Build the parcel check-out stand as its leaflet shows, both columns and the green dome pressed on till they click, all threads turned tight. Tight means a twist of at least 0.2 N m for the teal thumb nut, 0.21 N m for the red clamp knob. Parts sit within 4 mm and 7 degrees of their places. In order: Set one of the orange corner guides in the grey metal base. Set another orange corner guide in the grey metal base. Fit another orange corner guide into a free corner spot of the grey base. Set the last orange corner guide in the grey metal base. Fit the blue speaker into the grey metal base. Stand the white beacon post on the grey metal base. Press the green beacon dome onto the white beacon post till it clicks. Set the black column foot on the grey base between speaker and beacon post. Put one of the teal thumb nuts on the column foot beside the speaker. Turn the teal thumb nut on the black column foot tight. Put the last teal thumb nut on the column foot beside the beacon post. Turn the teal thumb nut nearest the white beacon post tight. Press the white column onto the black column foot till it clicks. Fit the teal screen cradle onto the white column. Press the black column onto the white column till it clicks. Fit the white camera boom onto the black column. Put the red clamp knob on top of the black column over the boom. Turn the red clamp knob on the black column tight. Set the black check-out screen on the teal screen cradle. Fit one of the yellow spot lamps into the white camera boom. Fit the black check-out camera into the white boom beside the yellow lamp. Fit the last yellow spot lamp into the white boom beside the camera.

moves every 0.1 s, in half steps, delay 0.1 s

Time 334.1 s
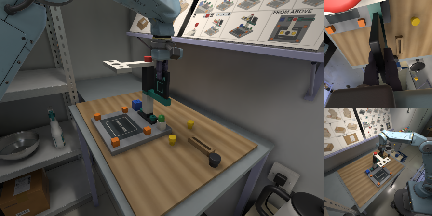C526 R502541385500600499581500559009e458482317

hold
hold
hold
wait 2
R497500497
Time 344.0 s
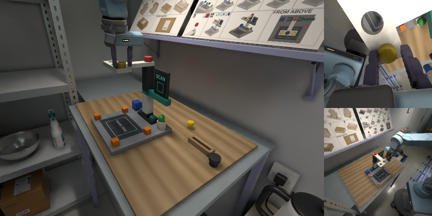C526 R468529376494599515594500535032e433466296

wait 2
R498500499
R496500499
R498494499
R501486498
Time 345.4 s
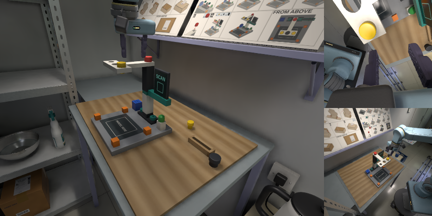C526 R476521371494599513595501533045e435466295

R592564458494508498500e549514505
R591570460494508498500
R589574460494510498500
R585576465494510498500
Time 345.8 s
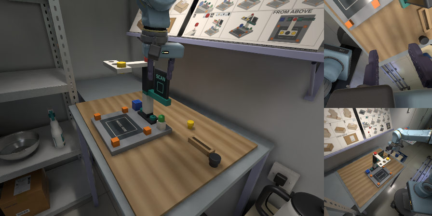C526 R498537361496599509597502526045e445469296

R583576464494508498500
R586578463494508498500
R583580464494510498500
R581582465494510498500
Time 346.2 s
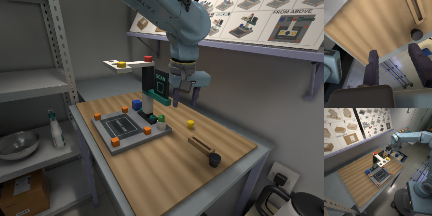C526 R516554353497600505598502519045e457475299

R578584467494508498500
R574584467495508496500
R566578471497508497500
R557564474497506497500
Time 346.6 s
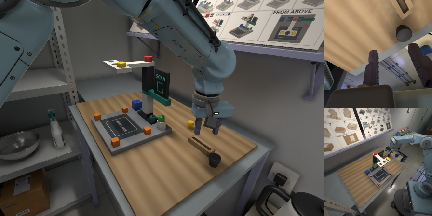C526 R533572345498600501599501513045e471484302

R539544483496504499500
R522526490
R510512495500502500500
R503504497
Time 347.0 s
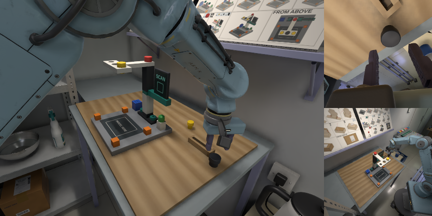C526 R540580342499600499599501510045e479491304

hold
hold
R501520503
R503538503
R501544503
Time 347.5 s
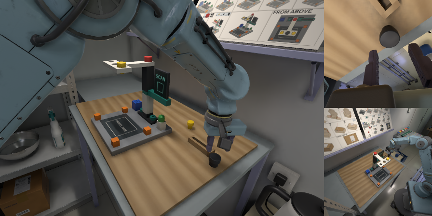C526 R540581342499600499600501509045e480492304

R500536500
R502526501
R504516501501500498500
hold
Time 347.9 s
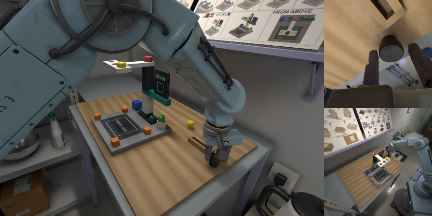C526 R541591342499600499600501510045e483495306

hold
R502500501
R502500501500500500460
R500500500500500500460
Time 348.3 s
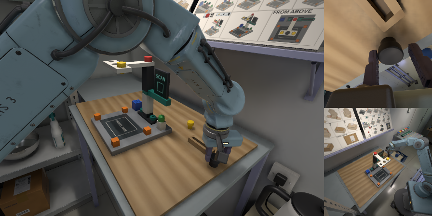C526 R541591342500600500600500510045e483495306

R500500500500500500460
hold
hold
R500500500500500500460
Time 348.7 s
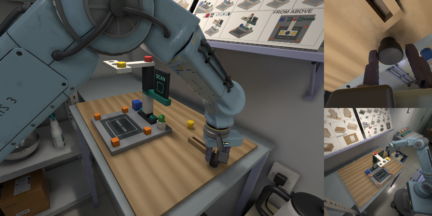C526 R541591342500600500600500510036e483496306

hold
hold
hold
hold
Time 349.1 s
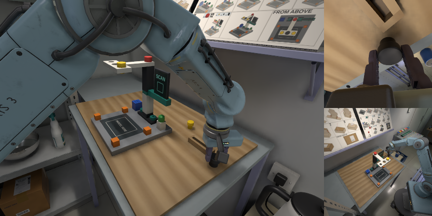C526 R541591342500600500600500510034e483496306

R500494500
R498484499
R495460503
R492438504500502500500
R487412508500504500500
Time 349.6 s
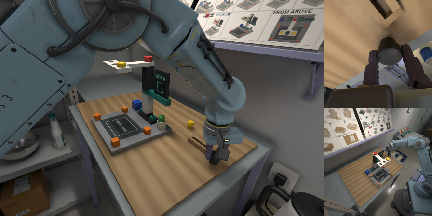C526 R541587343500600500600500509034e482494305

R482396509500504500500
R477384511500504500500
R475382513499506502500
R477380513499506502500
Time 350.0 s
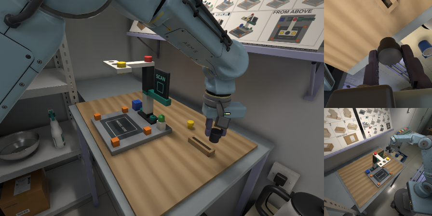C526 R537566345500600500600500506034e473485303

R477378513500506500500
R475380513500506500500
R475380513500506500500
R476378515499504502500
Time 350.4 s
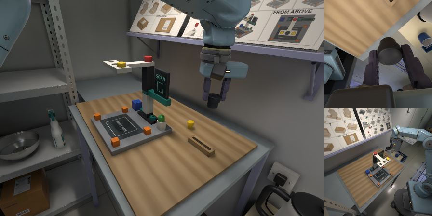C526 R532540347500600500600500502034e465480302

R474382515499506502500
R467396519500506500500
R455412523500506500500
R436438534
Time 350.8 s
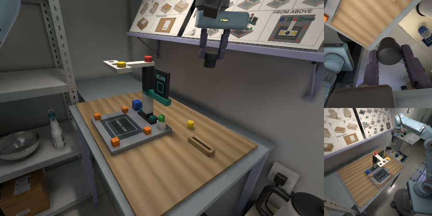C526 R526514351500600500600500497034e461478304

R418464545499504502500
R403484552499506502500
R395496556500506500500
R391500557500506500500
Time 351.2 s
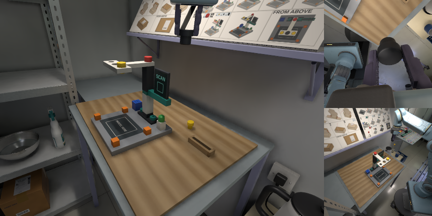C526 R509505360499600500600501493034e452475306

R391502557500506500500
R395508556500506500500
R396516554500506500500
R403534550500504500500
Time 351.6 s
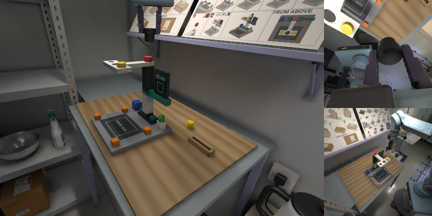C526 R486506373500600499599500489034e441471307

R410550549500504500500e478496503
R426560541500506500500
R438560534
R455544523
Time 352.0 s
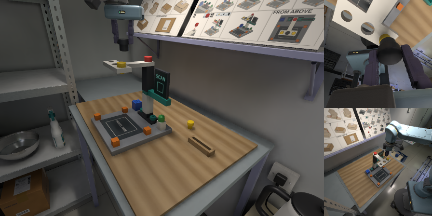C526 R467515383500600499599500485034e435470308

R472528514500502500500
R490512505
R497504501
hold
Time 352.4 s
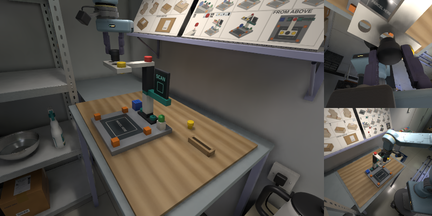C526 R460522387500600499599500483034e434470309

hold
R500502500
R500506500
R500510500
R500512500
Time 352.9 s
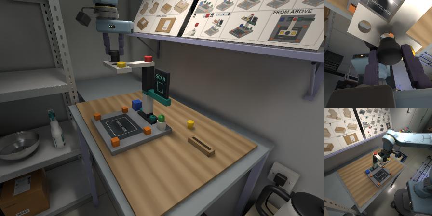C526 R460523386500600499599500483034e433470309

R501512498497500501500
R501512498
R500512500
R498512499
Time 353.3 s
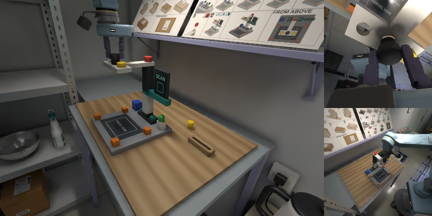C526 R460525386499600498599500484034e434470310

R498512499
R500510500
R500510500
R500512500
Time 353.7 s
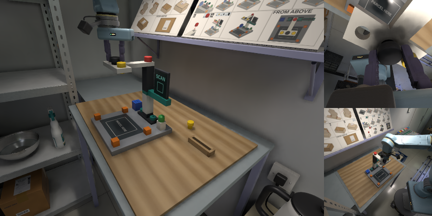C526 R460528386499600498599500484034e434471310

R498508499
R498504499
hold
hold
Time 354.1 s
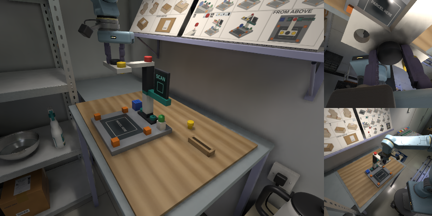C526 R460530386499600498599500484034e434471310

R501500498500500500510
R501500498500500500506
hold
R500500500
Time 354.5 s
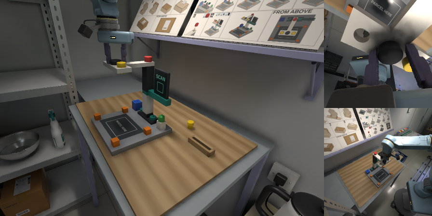C526 R460530386500600498599500484040e434470310

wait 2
R497500501
R497498501
R498492499
R500486500
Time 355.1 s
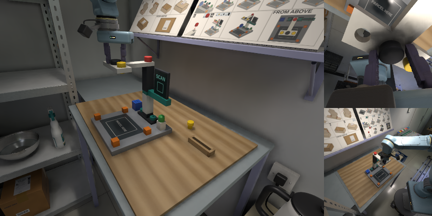C526 R460530386500600498599500484040e434470310

R500472500
R501460498
R503448497
R509442499500500500497
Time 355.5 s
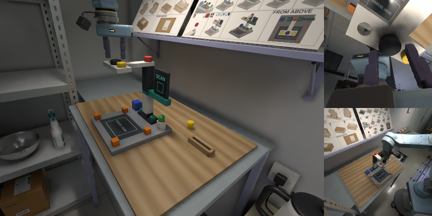C526 R460524386500600498599500484040e433470310

R528446499502498501500
R549452497
R577460498502496501500
R597468498504494501500
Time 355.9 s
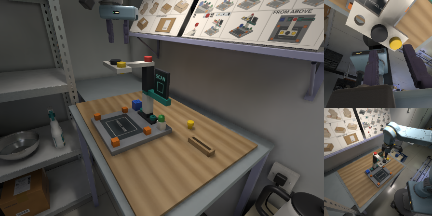C526 R465512386499600499599500485037e435471311

R608478504506492502500
R612486511506492500500
R602510523504492499500
R591534525504494499500
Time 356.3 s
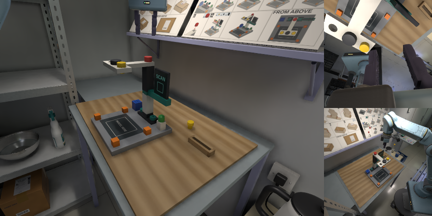C526 R487507386499600503599502490037e447478318

R573564520506494500500
R561586514506492500500
R554602509506492500500
R549608505506494500500
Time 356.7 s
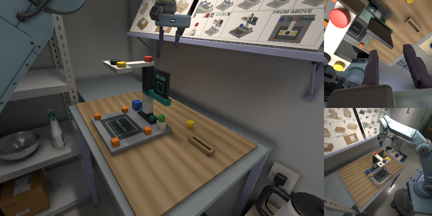C526 R504519390498600506600502496037e458485323

R546610502506494500500
R546610502504494499500
R547612503505494497500
R546612500507492498500e547532499
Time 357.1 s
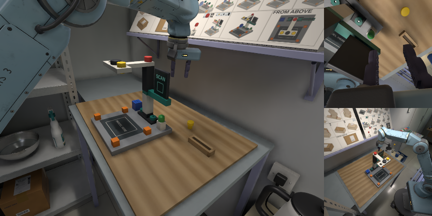C526 R515543391498599510600502501037e465489322

R548610501506492500500e551540500
R547608503506494500500e549546505
R541598503505494497500e542544505
R534582500504494499500
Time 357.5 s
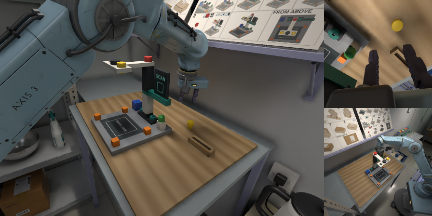C526 R525567392497599514600502506037e476498323

R525558500
R516536501503498499500
R506514500
hold
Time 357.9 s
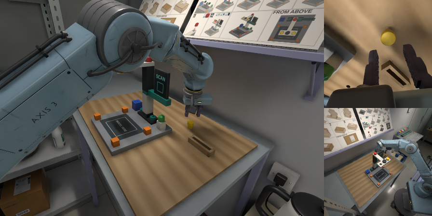C526 R531581392497599517600501510037e482505324

hold
hold
R501518504
R502536507
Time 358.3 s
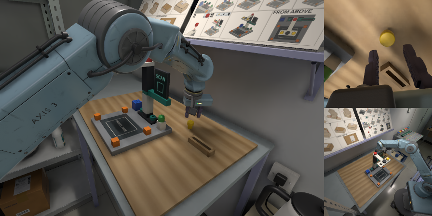C526 R531582392498599517600501510037e482505324

R501542509
R499534508
R502524507
R503514503
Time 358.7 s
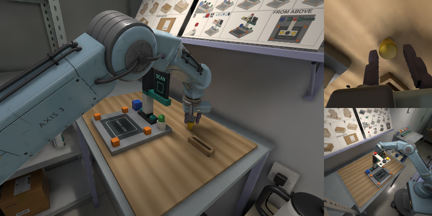C526 R531589393498599517600501510037e484509326

R504506501
hold
hold
R500500500500500500463
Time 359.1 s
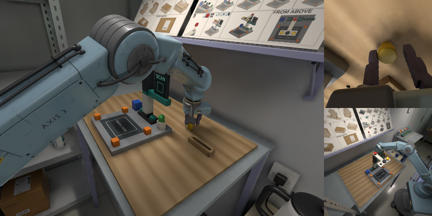C526 R532591394498599517600501510037e484511326

hold
hold
hold
hold
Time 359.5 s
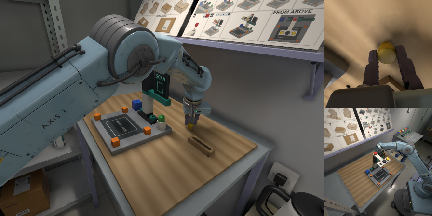C526 R532591394498599517600501510026e484511326

hold
hold
hold
R499494502
R499484504
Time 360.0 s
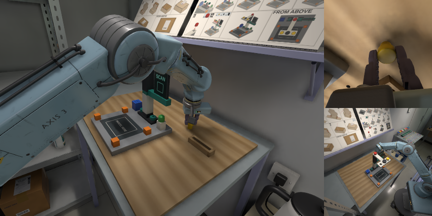C526 R532591394498599517600501510026e484511326

R496468505
R492454504
R485432501500498500500
R476416496
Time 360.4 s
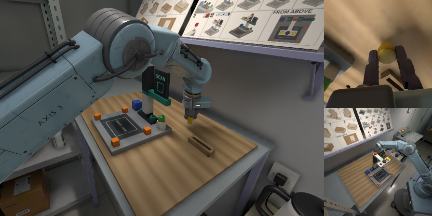C526 R531583395498599517600501510026e483508326

R468402489500496500500
R461394483500494500500
R458388482500494500500
R456388481497494501500
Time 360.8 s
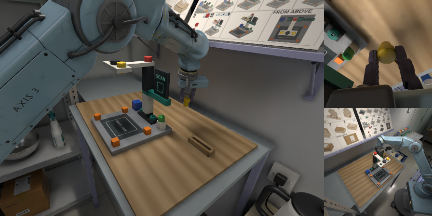C526 R523561392497599517599500513026e475497322

R456390481497494501500
R456388481500494500500
R456386481500492500500
R454388481500492500500
